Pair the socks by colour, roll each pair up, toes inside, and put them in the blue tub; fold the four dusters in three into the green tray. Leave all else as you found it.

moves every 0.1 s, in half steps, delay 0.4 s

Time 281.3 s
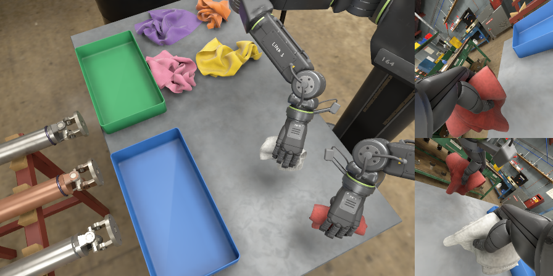C562 R552683332495599487469486406024t513518605i517554605m504556605r489551602l476552592e526624424 L568683290494599487545514588021t513479605i518446605m503446606r489451602l477450592e642607287

L501498501r500502500
Li500502500m500502500l501502500 B501499498
Lt500497499 B503498495
B505498493
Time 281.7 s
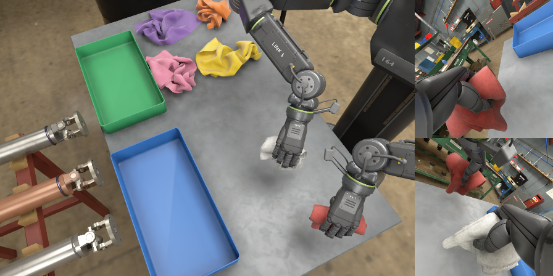C562 R552683332495599487469486406024t513518605i517554605m504556605r489551602l476552592e526624424 L568683290494599487545514588020t513479605i518446605m503447606r489452602l476450592e642607287

R501500501499500499500 Li500502499r500501500 B506497492
B506496491
B507495489
B508495488
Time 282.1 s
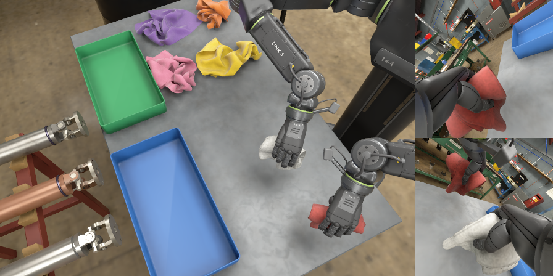C562 R550683333495599487468486406024t513518605i517554605m504556605r489551602l476552592e525624425 L566683291493599487545514588018t513478605i518447606m503448606r489453602l477452592e640607287

B509495487
R500498500 B509495487
B509495486
B509495487
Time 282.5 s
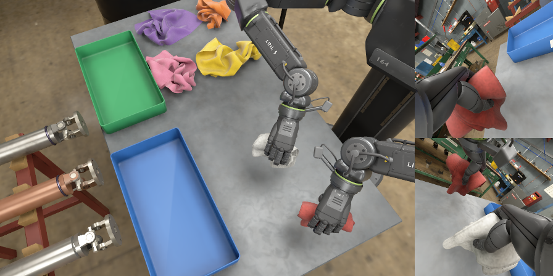C562 R546683334495599487465486407024t513518605i517554605m504556605r489551602l476552592e523625428 L561683292493599488548514587018t513478605i518447605m503448606r489453602l477452592e635607286

B509495487
B509495488
B508495488
Rr500499500 Lt499497500 B507496490
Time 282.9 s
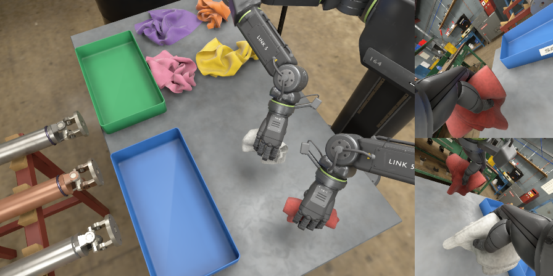C562 R539683337495599487462486409024t513518605i517554605m504556605r489551602l476552592e520625432 L552683294493599488551514585018t513478604i518447605m503448606r489453602l477452592e626607286

B505497492
B504498493
B503498495
B502499497
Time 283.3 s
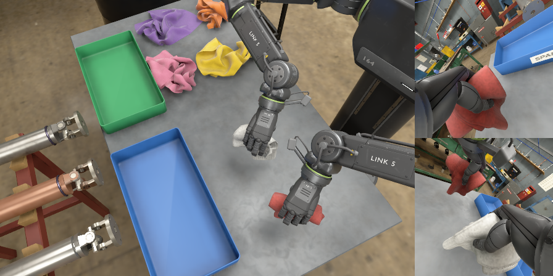C562 R533683340495599487458486410024t513518605i517554605m504556605r489551602l476552592e517625435 L544683297492599488554514583017t513478604i518447605m503448606r489453602l477452592e618607286

hold
B501499498
B503498497
B504498495
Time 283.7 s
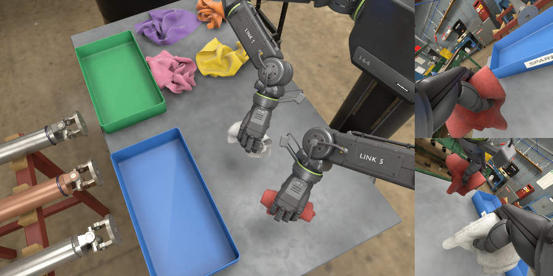C562 R530683342494599487457486411024t513518605i517554605m504556605r489551602l476552592e516625438 L540683299492599488556514582017t513477605i518447605m503448606r489453602l477452592e614607286

B505498493
B506497491
B507496489
B508495488
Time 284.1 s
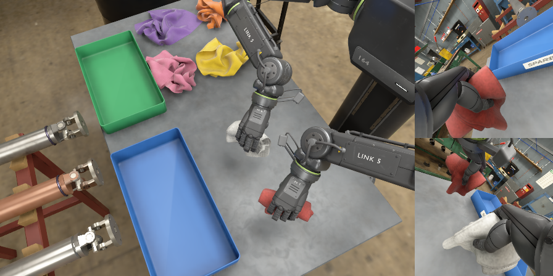C562 R529683343494599487456486411024t513518605i517554605m504556605r489551602l476552592e515625438 L539683299492599488556514582017t513477605i518447605m503448606r489453602l477452592e612607286

B509495487
B509495487
B509495487
B509494487
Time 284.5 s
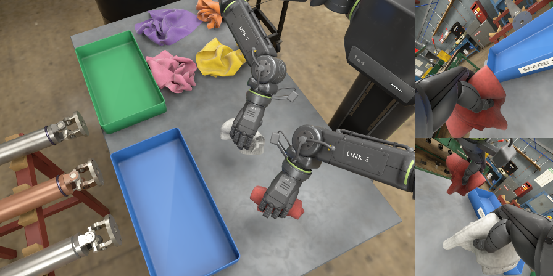C562 R524683345494599488454486412024t513518605i517554605m504556605r489551602l476552592e513625441 L534683301492599489558514580017t513477605i518447605m503448606r489453602l477452592e607608286

B509494487
B508495487
B508496488
B507496490
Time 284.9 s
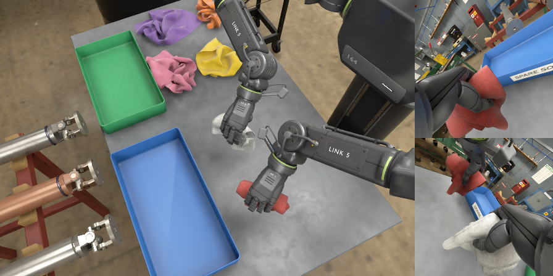C562 R518683349493599488451486414024t513518605i517554605m504556605r489551602l476552592e511625445 L526683305491599489561514578017t513477605i518447605m503448606r489453602l477452592e598607287

B506497492
B504497493
B503498494
B502499497
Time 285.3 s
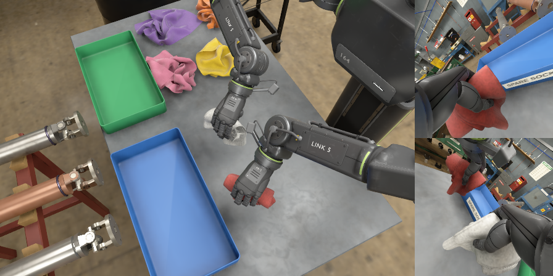C562 R512683353493599488447486416024t513518605i517554605m504556605r489551602l476552592e509625449 L518683309491599489564514575017t513477605i518447605m503448606r489453602l477452592e590607288

hold
B501499498
B503498496
Li500502500 B505497493
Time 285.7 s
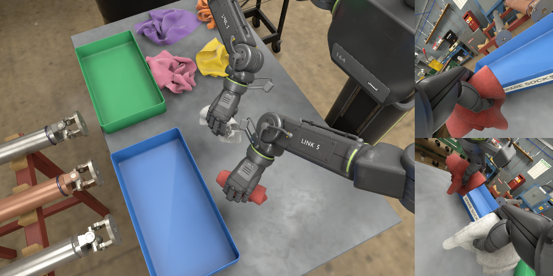C562 R509683356493599488446486417024t513518605i517554605m504556605r489551602l476552592e507625452 L514683311491599489566514574017t513477605i518447605m503448606r489453602l477452592e585607289

B506497491
B507496489
Lr500501500l500501500 B508495488
Lm500501500 B509495487
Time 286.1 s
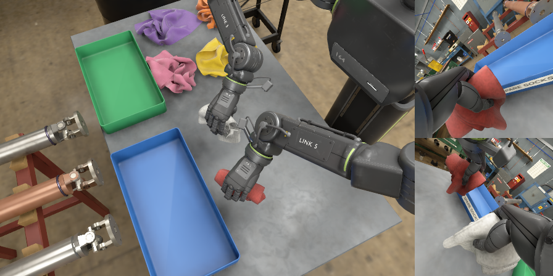C562 R508683356492599488445486418024t513518605i517554605m504556605r489551602l476552592e507625453 L512683312490599490566514573017t513477605i518447605m503448606r489453602l477452592e582607289

B509495487
B509495488
B508495488
Lt500497499 B507496489
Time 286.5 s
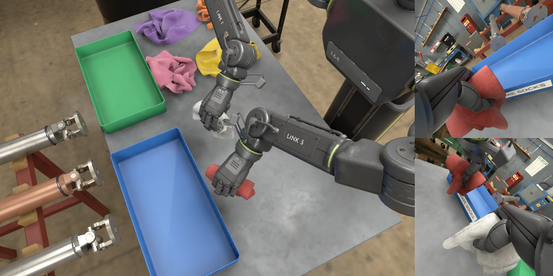C562 R503683360492599488442486419024t513518605i517554605m504556605r489551602l476552592e505625456 L507683315490599490568514572017t513477605i518448606m503448606r489453603l477452592e577608291

B505497491
B504498494
hold
hold
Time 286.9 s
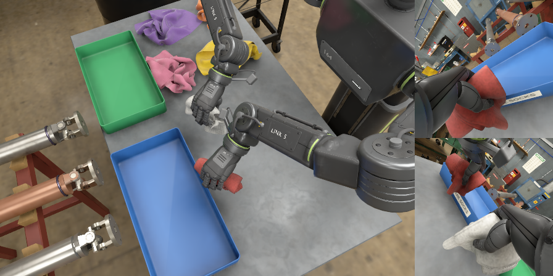C562 R498683364492599489440486422024t513518605i517554605m504556605r489551602l476552592e503625460 L499683319490599490571514569017t513477605i518448606m503449606r489454603l477453592e569607292

hold
hold
hold
hold
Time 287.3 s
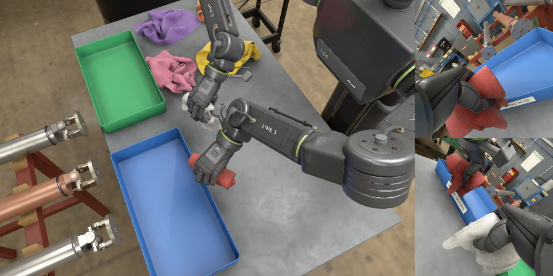C562 R495683367492599489438486423024t513518605i517554605m504556605r489551602l476552592e503625463 L496683322490599490572514568016t514477604i518448606m503449606r489454603l477453592e565607293

hold
hold
hold
hold
R500498497 L503498497
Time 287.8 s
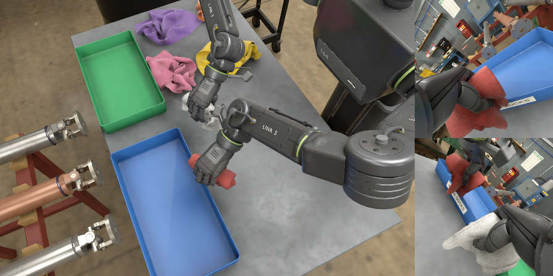C562 R495683366492599489438486423024t513518605i517554605m504556605r489551602l476552592e503625463 L496683322490599490572514568016t514477604i518448606m503449606r489454603l477453592e565607293

R486496486500502500500 L500496483500502500500
R470494473500504500500 L497494466500504500500
R454492461500506500500 L494492449500506500500
R444492451500508500500 L490492439500508500500
R437494447500510503500 L485492435500508500500
R434494441500510503500e487494434 L480494432500508500500e522504477
R430494437500510503500e488494427 L475496431500510500500e522510477
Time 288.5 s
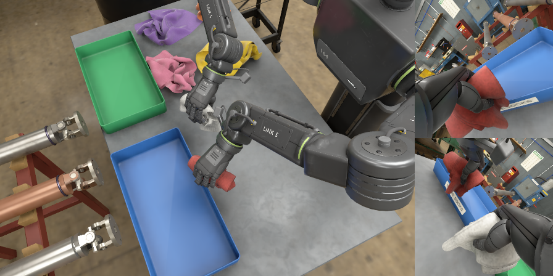C562 R493683365492599489437486423024t513518605i517554605m504556605r489551602l476552592e502624461 L496683319490599490573514567016t514477604i518448606m503449606r489454603l477453592e566607292

R426496433499510501500e491496421 L470496431500510500500e521526473
R423498427499510501500 L463500430500510503500
R420502421499510501500 L456502428500508503500
R420508416499510501500 L447508428499508501500
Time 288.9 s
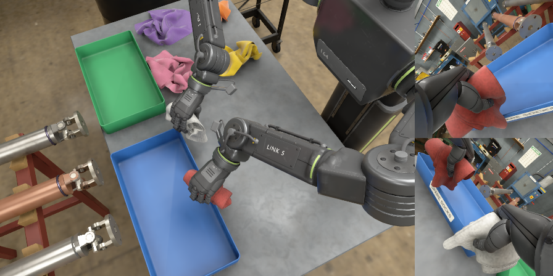C562 R482682356491599490434487426024t513518605i517554605m504556605r489551602l476552592e500624452 L493682309490599491576514564016t514477604i518448606m503449606r489454603l477453592e571608287

R423512416499512501500 L441512434499508501500i500502500
R433520426500512503500l500499500 L446520444499508501500
R444524440500510503500e516528407 L453524454500508503500
R459536456e518530425 L464536468500506500500
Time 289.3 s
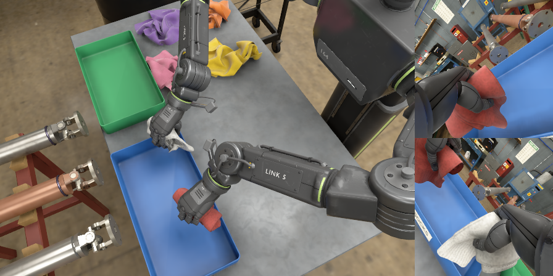C562 R467682342491599491429487431024t513518605i517554605m504556605r489551602l476552592e498625433 L485682295489599492580514559016t514477604i518448606m503449606r489454603l477453592e573613283

R470546473500504500500 L473546479501502499500e466540523
R481558485501502499500 L480558489503500497500e466540526
R489562492503502497500 L486562494503500497500
R494548497 L493546499
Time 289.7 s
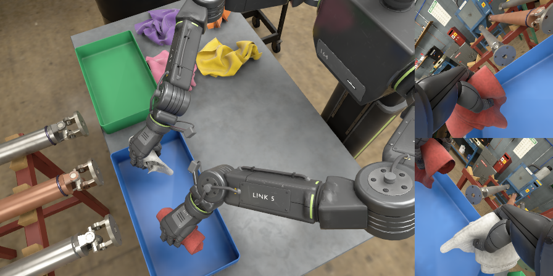C562 R457685330491599492425488435024t513518605i517554605m504556605r489551602l476552592e500628420 L477685286489599492582513555016t514477604i518448606m503449606r489454603l477453592e571618284

L500524500
hold
hold
hold
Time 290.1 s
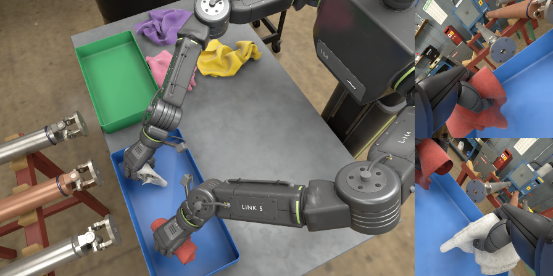C562 R452695326492599493424489436024t513518605i517554605m504556605r489551602l476552592e503634412 L473695282491599494583511554016t514477604i518448606m503449606r489454603l477453592e566624288

hold
hold
L501498504
hold
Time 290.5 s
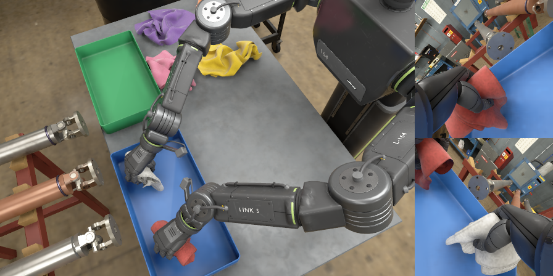C562 R452698326492599493424490436024t513518605i517554605m504556605r489551602l476552592e503636410 L472698282491599494583511554016t514477604i518448606m503449606r489454603l477453592e565626288

hold
hold
L503498503
R500494500496500504500 L499496501497500503500
R494490497490500510500 L494490497493500510500
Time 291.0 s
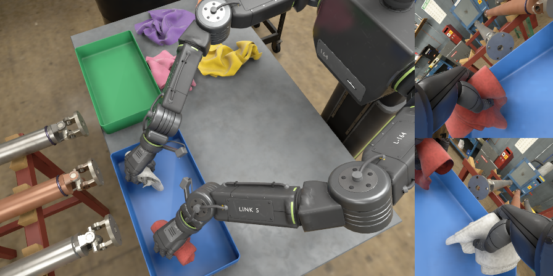C562 R452698326492599493424490436024t513518605i517554605m504556605r489551602l476552592e503636410 L472698282491599494583511555016t514477604i518448606m503449606r489454603l477453592e565626288

R490486493485500519500 L487486493487500518500
R487486490480500523500 L487486490483500526500
R489488492478500528500 L487488490479500530500
R490490493475500531500 L490490493479500533500
R496492496473498533500 L493492496476500536500
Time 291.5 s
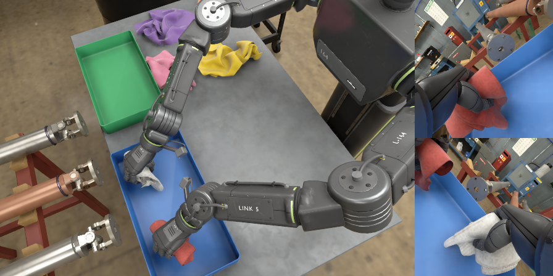C562 R451697325489599490424485437024t513518605i517554605m504556605r489551602l476552592e503636411 L471697282488599492583515554016t514477604i518448606m503449606r489454603l477453592e565626289

R499496499471498533500 L497496500476500538500e507536496
R503502503473500530500 L501502504478502534500
R506512506479500524500 L506510506483502526500
R513522510 L511522508
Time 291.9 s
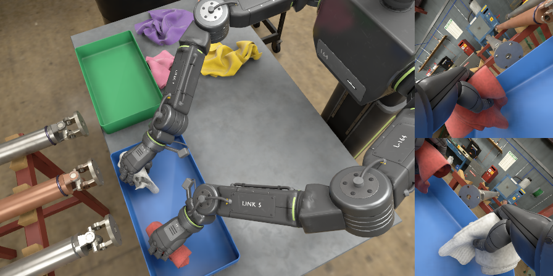C562 R448695323473594478428465440024t513518605i517554605m504556605r489551602l476552592e502639414 L468695280471594481578535551016t514477604i518448606m503449606r489454603l477453592e566628287

R517532514496500504500 L517530511499500504500
R520534517503500494500 L523534514504500496500
R523530520507500490500 L524528515507500490500
R523522520510500487500e493486504 L526522517508500486500
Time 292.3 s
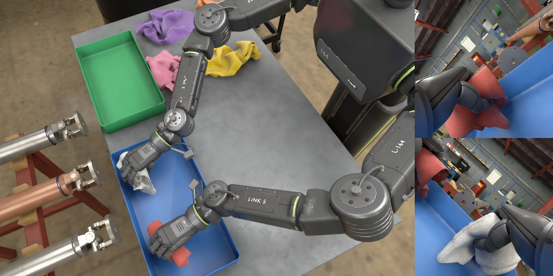C562 R448696323458583465436445446024t513518605i517554605m504556605r489550602l476552592e503650420 L468696280454584470570555545016t514477604i518448606m503449606r489454603l477453592e568635286

R523516520510500487500 L523516517508500486500
R519510515510500490500 L520512514508500489500
R511506511506500494500
hold
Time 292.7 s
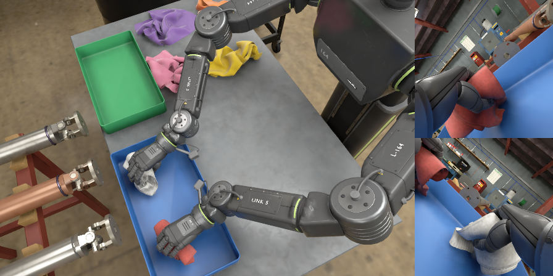C562 R451701325460585466435448445024t513518605i517554605m504556605r489550602l476552592e503652422 L471701282457586472572552547016t514477604i518448606m503449606r489454603l477453592e569637285

hold
hold
hold
R503498500501500499500
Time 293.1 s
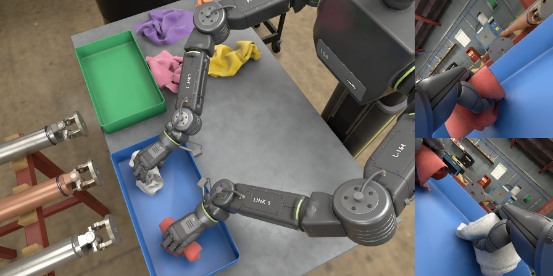C562 R453703327465589470432454443024t513518605i517554605m504556605r489550602l476552592e502650423 L474704284462589476575545549016t514477604i518448606m503449606r489454603l477453592e570636284

R507504504507500493500 L507502504504500493500e492490506
R513508510511500486500 L514508508508500486500
R519512515518500479500 L520512511514500477500
R520514517522500474500 L523516514517500472500
R521516515525500472500 L521514513520500469500
R519516515525500469500 L520514511520500466500e496494504
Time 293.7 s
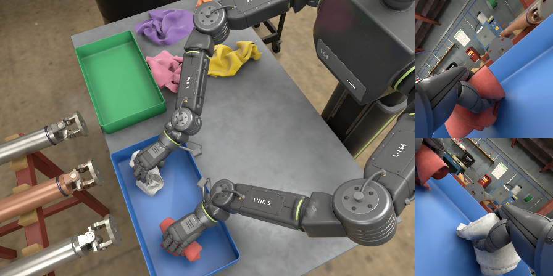C562 R454704327466590471432456442024t513518605i517554605m504556605r489550602l476552592e502649423 L474704284463590476575544549016t514477604i518448606m503449606r489454603l477453592e570636284

R516514513525500469500e503466463 L517512511521500467500
R514510511524500470500 L514510511521500467500
R511506508522500474500 L511508511520500472500
R511504508520500477500 L510506507515500476500r500501500
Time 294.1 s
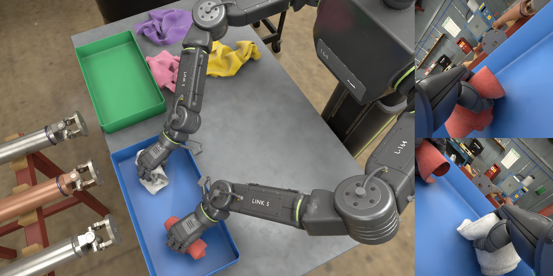C562 R457707330479596482427473438024t513518605i517554605m504556605r489550602l476552592e501644421 L478707286477596485581528552016t514477604i518448606m503449606r489454603l477453592e569632285

R509502506513500484500 L507502504510500484500
L506500503506500491500
L503498503
hold
